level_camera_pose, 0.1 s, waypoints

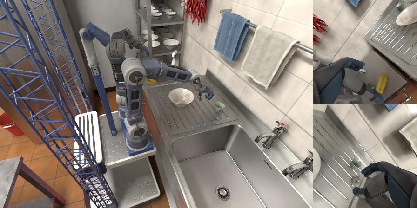R 292 664 768, 3 100 1, 97 -3 26, 40, tips 13 14 104, 20 67 105, 5 68 105, -9 34 55. L -119 606 1219, 0 100 0, -94 0 -33, 81, tips 13 10 103, 18 -89 104, 3 -89 105, -11 -90 102. Camera 1725, -1 68 74, 100 1 0
R573666442503600501597497526040t500500500i500500500m500500500r500500500 L470652555500600500406500467081t500500500i500500500m500500500r500500500

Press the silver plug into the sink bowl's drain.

R586680432503600501597497526046t500495500i500502500m500502500r500500501
